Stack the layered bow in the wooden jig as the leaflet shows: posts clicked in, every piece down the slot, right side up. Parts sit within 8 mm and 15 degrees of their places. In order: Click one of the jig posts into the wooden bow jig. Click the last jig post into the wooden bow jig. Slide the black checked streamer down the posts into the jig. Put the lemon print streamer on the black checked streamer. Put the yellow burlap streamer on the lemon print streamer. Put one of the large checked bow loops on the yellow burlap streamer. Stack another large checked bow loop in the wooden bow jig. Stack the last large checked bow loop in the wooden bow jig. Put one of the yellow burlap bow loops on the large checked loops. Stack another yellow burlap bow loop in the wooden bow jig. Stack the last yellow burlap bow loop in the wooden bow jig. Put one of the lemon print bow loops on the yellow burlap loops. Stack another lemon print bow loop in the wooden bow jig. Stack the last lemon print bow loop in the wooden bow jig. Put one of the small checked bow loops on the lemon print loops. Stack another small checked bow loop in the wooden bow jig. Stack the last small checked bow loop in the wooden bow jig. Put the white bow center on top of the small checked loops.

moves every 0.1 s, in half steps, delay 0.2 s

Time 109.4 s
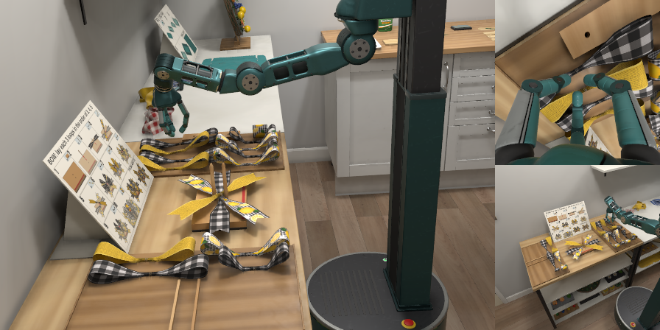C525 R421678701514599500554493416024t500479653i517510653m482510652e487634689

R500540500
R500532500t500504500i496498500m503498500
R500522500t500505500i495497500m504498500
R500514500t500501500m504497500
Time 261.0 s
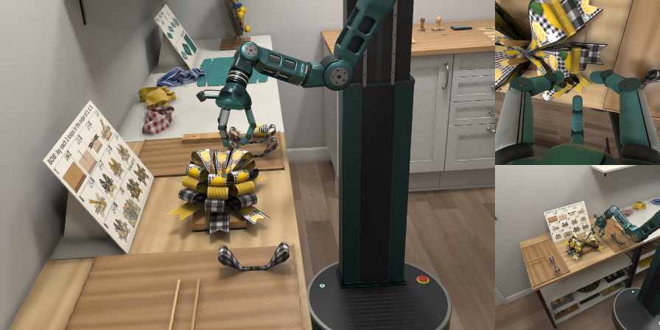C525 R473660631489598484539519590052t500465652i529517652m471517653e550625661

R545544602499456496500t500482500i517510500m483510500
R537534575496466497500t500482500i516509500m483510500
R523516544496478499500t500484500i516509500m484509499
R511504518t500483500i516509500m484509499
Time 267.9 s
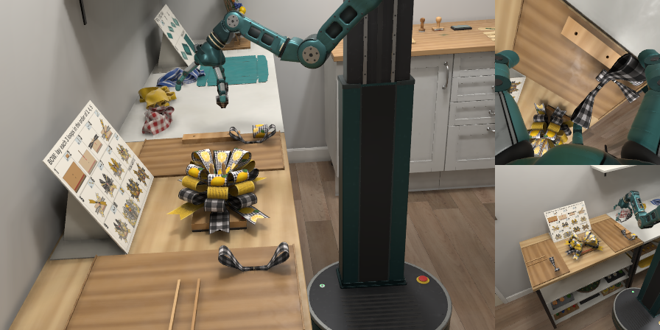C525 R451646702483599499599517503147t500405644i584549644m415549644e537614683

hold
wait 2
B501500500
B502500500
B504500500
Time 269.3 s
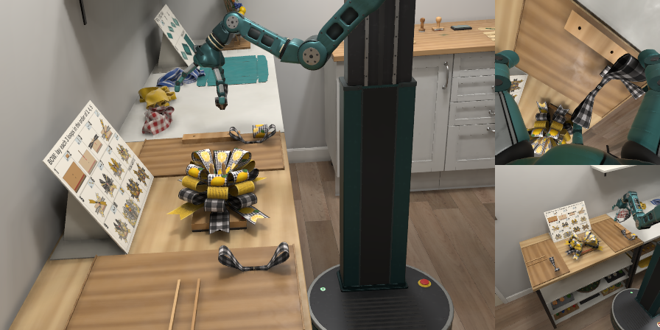C525 R451646697483599499599517503147t500405644i584549644m415549644e537614678

B510500500
B510500499
B509500499
B507500500
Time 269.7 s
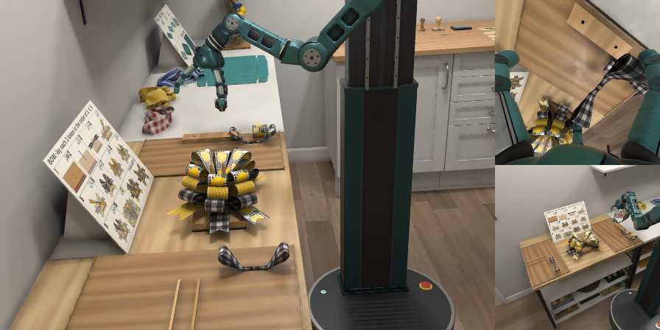C525 R451645692483599499599517503147t500405644i584549644m415549644e537614674

B505500500
B504500500
B503500500
hold
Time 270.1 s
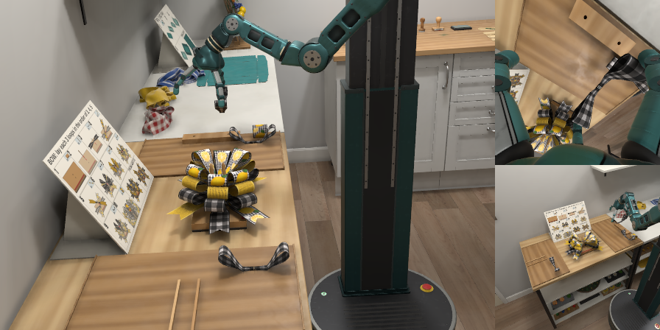C525 R451645690483599499599517503147t500405644i584549644m415549644e537614671

B501500500
B502500500
B504500500
B506500500
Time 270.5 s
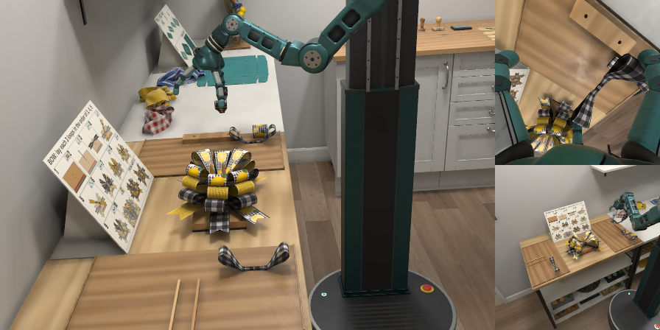C525 R451645689483599499599517503147t500405644i584549644m415549644e537614670

B507500500
B508500500
B510500499
B510500499
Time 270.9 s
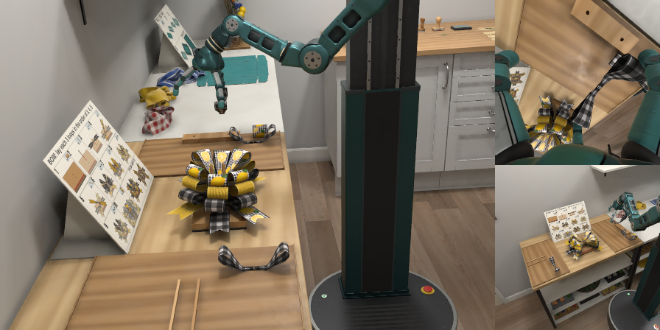C525 R451645687483599499599517503147t500405644i584549644m415549644e537614668

B510500499
B510500500
B511500500
B510500500
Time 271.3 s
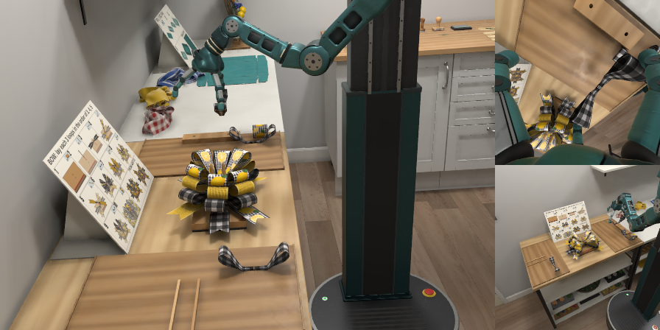C525 R451645683483599499599517503147t500405644i584549644m415549644e537614664

B509500499
B508500500
B507500500
B506500500
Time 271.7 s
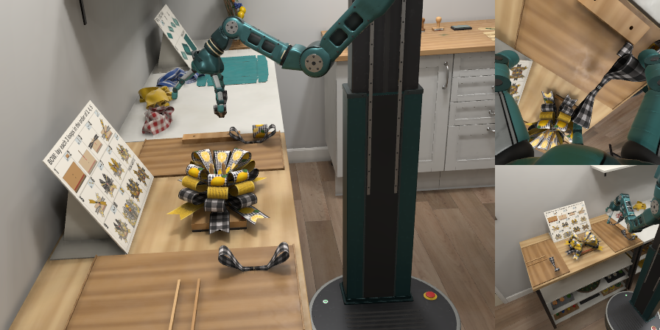C525 R451645678483599499599517503147t500405644i584549644m415549644e537614659

B504500500
hold
B501500500
B502500500
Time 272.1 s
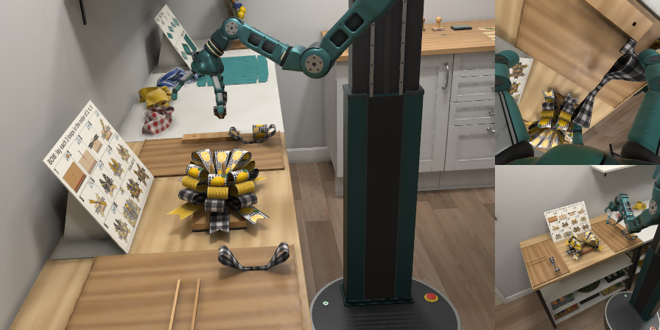C525 R451645676483599499599517503147t500405644i584549644m415549644e537614657

B503500500
B504500500
B506500499
B508500499
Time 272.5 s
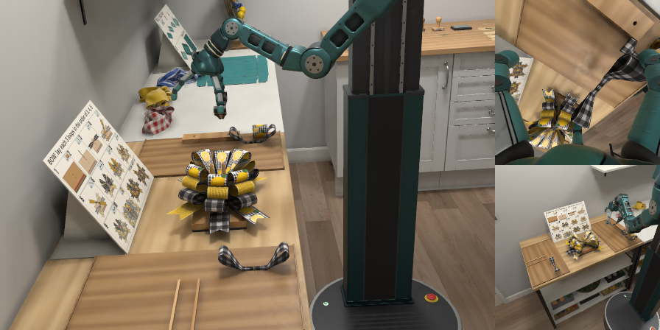C525 R451645676483599499599517503147t500405644i584549644m415549644e537614656

B509500500
B509500500
B510500500
B510500499
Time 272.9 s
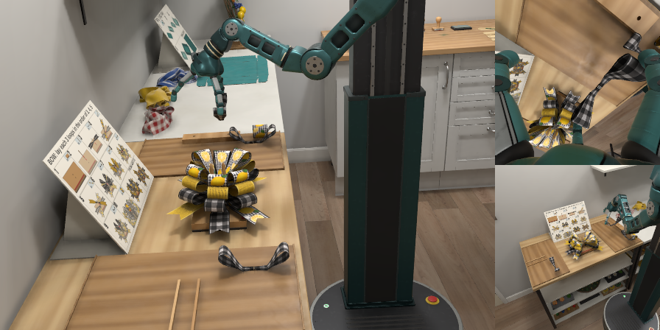C525 R451645672483599499599517502147t500405644i584549644m415549644e537614653

B510500499
B510500499
B510500500
B509500500
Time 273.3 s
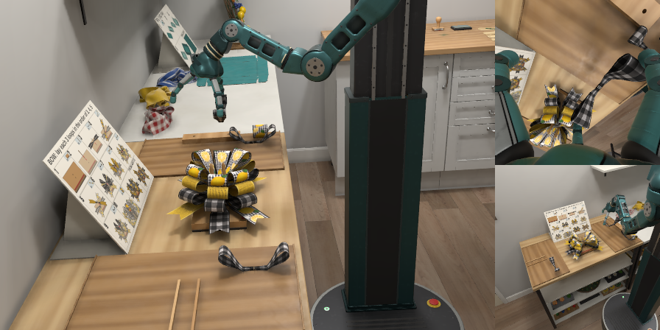C525 R451645668483599499599517502147t500405644i584549644m415549644e537614649

B508500500
B507500500
B505500500
B504500500
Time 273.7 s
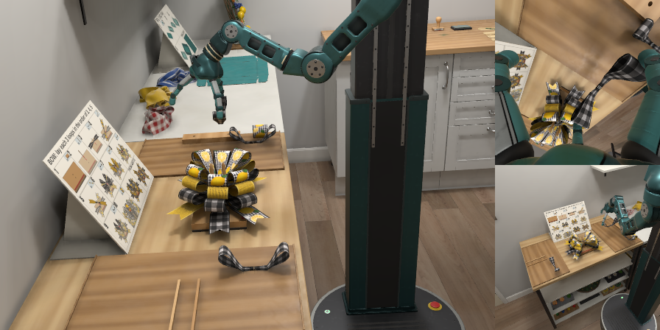C525 R451645665483599499599517502147t500405644i584549644m415549644e537614645

hold
hold
B501500500
B503500500
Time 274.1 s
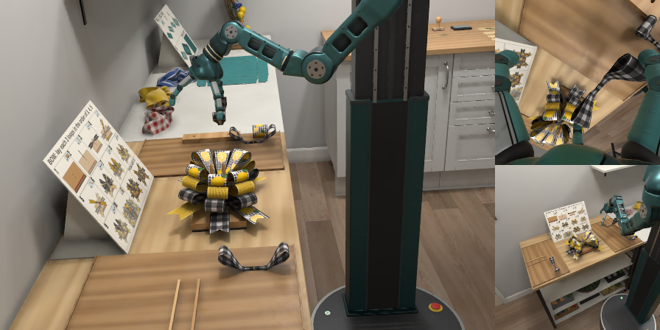C525 R451645663483599499599517502147t500405644i584549644m415549644e537614643

B505500500
B506500500
B508500499
B509500499
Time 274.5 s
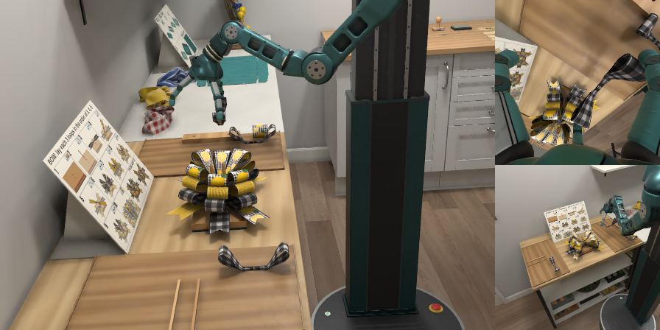C525 R451645662483599499599517502147t500405644i584549644m415549644e537614642

B510500499
B510500500
B510500500
B510500500
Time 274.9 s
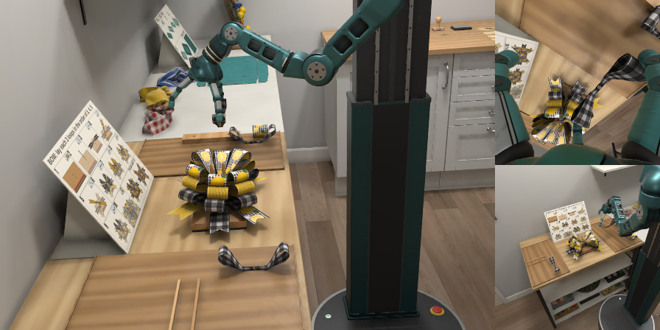C525 R451645658483599499599517502147t500405644i584549644m415549644e537614639

B510500500
B510500500
B509500499
B508500499
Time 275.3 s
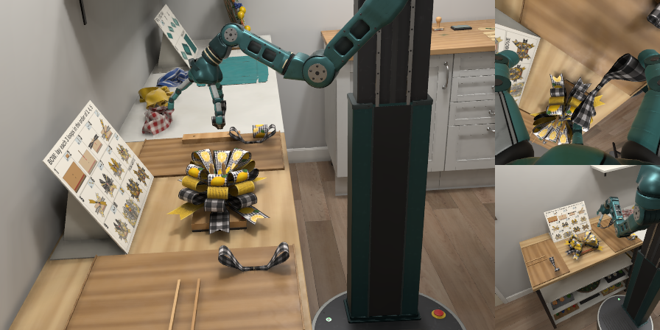C525 R451645654483599499599517502147t500405644i584549644m415549644e537614634

B506500500
B505500500
B504500500
hold
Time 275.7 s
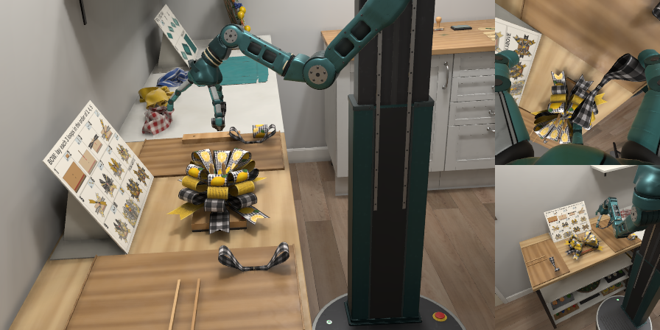C525 R451645651483599499599517502147t500405644i584549644m415549644e537614631

hold
B501500500
B503500500
B505500500
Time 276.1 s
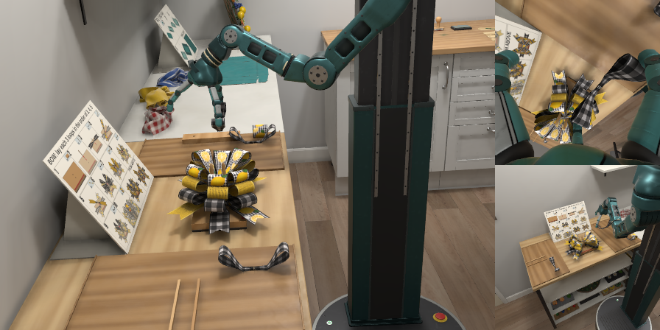C525 R451645650483599499599517502147t500405644i584549644m415549644e537614630

B507500500
B508500500
B509500500
B509500499
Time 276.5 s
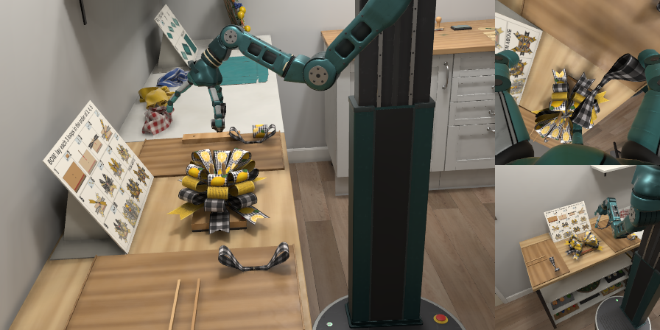C525 R451645648483599499599517502147t500405644i584549644m415549644e537614628

B510500499
B510500499
B511500500
B510500500
